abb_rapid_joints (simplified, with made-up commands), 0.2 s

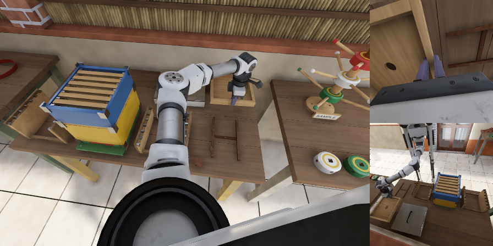R joints 7 85 98 65 91 80 38, 737 -404 89, 0 -1 -100, -94 35 -1, 14. Torso joints 667. Base. Head -15 54. Camera 241 -19 708, 56 -15 -81, -26 -97 0
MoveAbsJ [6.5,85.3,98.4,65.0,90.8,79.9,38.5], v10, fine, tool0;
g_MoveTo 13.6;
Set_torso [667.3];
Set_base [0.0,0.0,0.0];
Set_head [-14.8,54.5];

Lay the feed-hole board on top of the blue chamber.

MoveAbsJ [0.7,89.6,96.4,73.0,89.0,82.8,36.7], v300, fine, tool0;
g_MoveTo 0.3;
